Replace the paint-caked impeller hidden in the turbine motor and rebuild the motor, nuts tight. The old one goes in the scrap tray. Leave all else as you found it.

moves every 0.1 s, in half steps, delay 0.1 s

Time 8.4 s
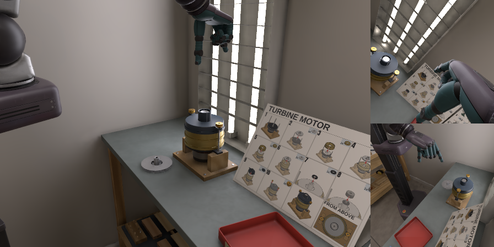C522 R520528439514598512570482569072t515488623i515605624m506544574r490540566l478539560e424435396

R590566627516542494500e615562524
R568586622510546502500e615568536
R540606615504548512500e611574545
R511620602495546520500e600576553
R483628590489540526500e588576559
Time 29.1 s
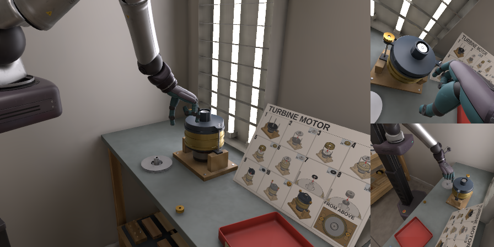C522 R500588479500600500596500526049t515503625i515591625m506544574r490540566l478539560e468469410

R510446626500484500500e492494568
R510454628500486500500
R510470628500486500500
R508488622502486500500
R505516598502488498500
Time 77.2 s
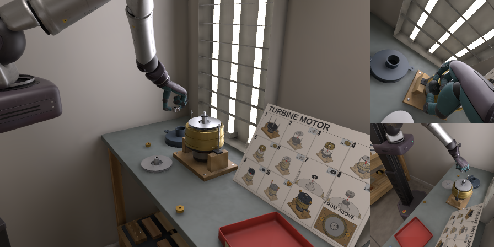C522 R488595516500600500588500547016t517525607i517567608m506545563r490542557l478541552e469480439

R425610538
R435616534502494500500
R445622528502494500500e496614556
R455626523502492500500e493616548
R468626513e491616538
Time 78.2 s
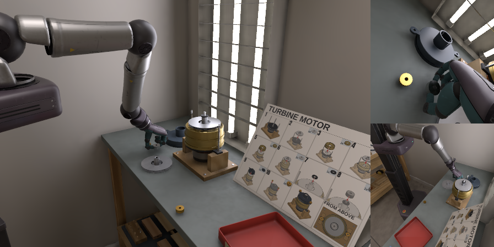C522 R469642527500600500584500554016t517525607i517567608m506545562r490542556l478542551e467520460

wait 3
Rt500503499i501496499
R500498498t500500501i500499500
Rt500498500i500502500
R500494498t499495501i499504500
R500476498t499490501i499511499m500499503r500499502l500499501e506484492
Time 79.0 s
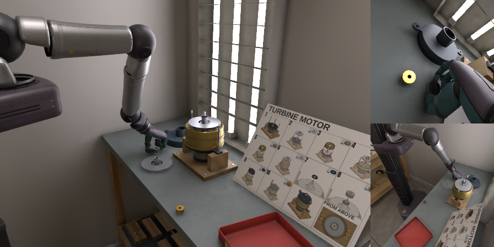C522 R468644527500600500584500554018t517524607i517568608m506545562r490542556l478542551e466522460

R500452498t498491500m500499506r500497503l501498505e510466488
R504420496500504500500t499496499i499506499r500499506l500499503
R508394494500506500500t500500499m500500506r500499504l501498506
R518376489500510500500m500500506r500500503e511400472
R527372481500512500500r500500502
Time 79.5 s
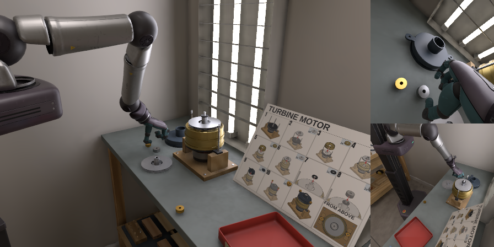C522 R469631526501600500585499552030t515516607i516578607m506544570r490540562l478540556e468513458

R539374475500512500500m500499503r500500502l500500502
R551380468500512500500r500500502
R563388464500512502500m500500501r500500502e502404440
R573394456500512502500r500500502e500412434
R584404451500512500500e498420432
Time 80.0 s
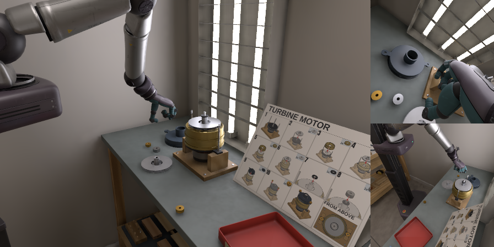C522 R479606521500600501590499544029t516516607i516578607m506543574r490540565l478539559e469491448

R590412447500512500500e496430434
R596422445500512500500e496442436
R602432441500512500500e498454436
R606446439500512500500e500468440
R610458437500512500500e504482446
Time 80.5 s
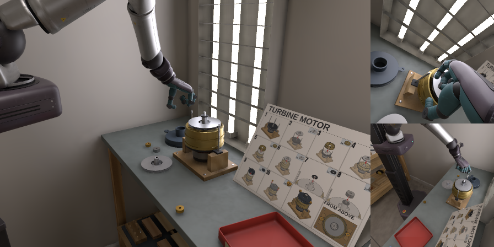C522 R499589510500600501593499536030t516516607i516578607m506544574r490540566l478539559e469477434

R602482439500510500500
R592502447500508500500
R561528462500506500500
R533546479
R510550492
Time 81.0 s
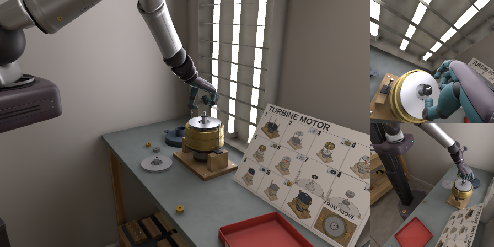C522 R518588499500600501595500530030t516516607i516578607m506544574r490540566l478539559e470476426

R500542498
R498526498
hold
hold
hold
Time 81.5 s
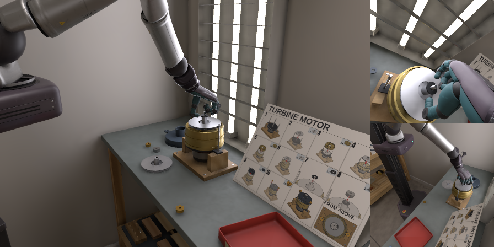C522 R519595499500600501595500530030t516516607i516578607m506544574r490540566l478539559e473481427

hold
Rt501506499i501495500
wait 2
Ri500495500
Rt500501500i500495500
Rt500499500
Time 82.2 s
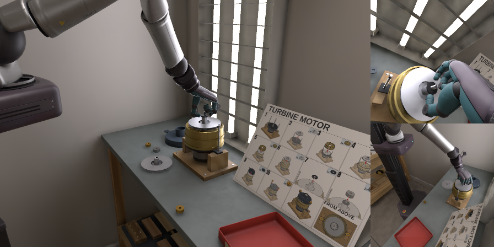C522 R518595499500600501595500530021t517522606i517572607m506544574r490540566l478539559e473481427

Rt500496500i501495500
Ri501495500
hold
Ri500496500
Rt500501500i500499500
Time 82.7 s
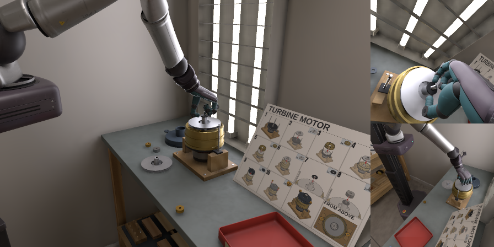C522 R519595499500600501595500530021t517519606i518565608m506544574r490540566l478539559e473481427

Rt500503500i500497499m500500497r500501498l501500498
Rr500500497
Rt500504500i501496499m500500497r500500497l501500497
Ri501495499m500500497r500500497
Rt500503500m500500497r500500497l500500498
Rt500502499i500495498m500500497r500500497l500500498
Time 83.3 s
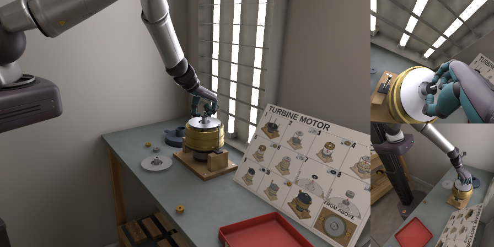C522 R519595499500600501595500530016t517523606i518564608m506544571r490540562l479539556e473481427

Rm500500497r500500497l500500498
Rm500500497r500501498l500501498
Rm500500497
R496492500m500501498r500501499l500501499
R496482500r499501499l500501499
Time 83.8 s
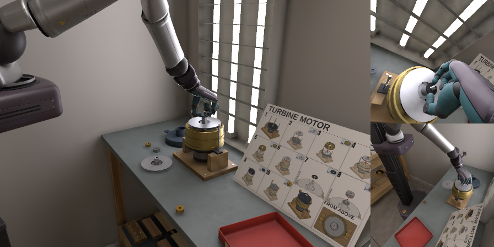C522 R519595499500600501595500530014t517525606i518563608m506544566r490541559l479540553e473481427

R494464498
R494446494500502500500t500501500r500501499e486466486
R485446476r500501499e485460472
R470466447498504500500t500502500i500497500
R458498425500506500500t500500501i499501502m500499503r500500502l501499502
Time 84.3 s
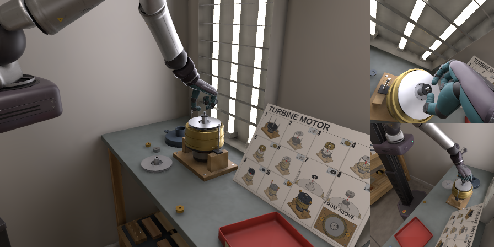C522 R518588498500600501596500529012t517525606i518559606m506545565r490542557l478541552e471476425

R464512437t501504501i500497502m500499510r500498509l501498507
R477512461t501504501i500496501
Rt501505500l500499505
Rt500505500i501495500
Rt500505500i501495500
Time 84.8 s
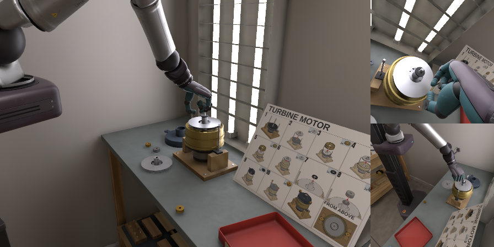C522 R512588487500600501596500527005t518530607i519555608m507544574r490540566l479539559e469472419

Rt500505500
Rt500504500
R500494502t500495500i498513500
R504478508t499486499i497524500
R509466520500498500500t499485500
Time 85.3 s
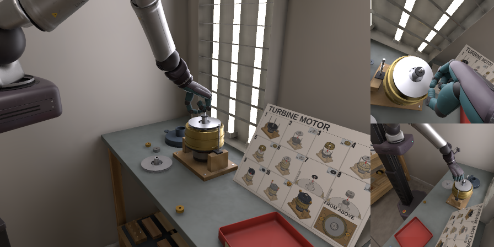C522 R512588487500600501596500527000t518536607i520551608m506544574r490540566l479539560e469472419

R519466541t499488501i498513499
R526482555500496500500t499495500
R528510555
R523536543500496500500t500499499
R513550524
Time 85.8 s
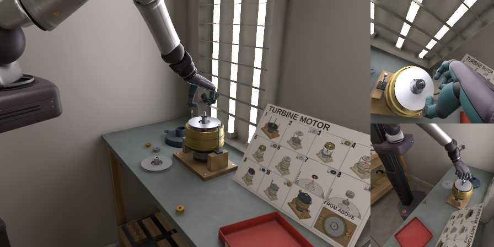C522 R517584496500600501596500528025t516519607i516575607m506544575r490540566l479539560e468472424

R504550510e520546515
R500542502
R498532500
R498518498
hold
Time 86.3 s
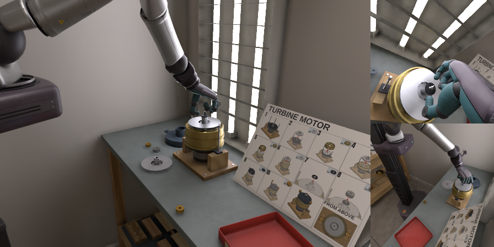C522 R518594499499600500596500530026t517519606i516575607m506544575r490540566l479539560e472480427

hold
hold
Rt500502500i500498500
Rt500504500i500495500
Rt500504500
Rt500503500i500495500
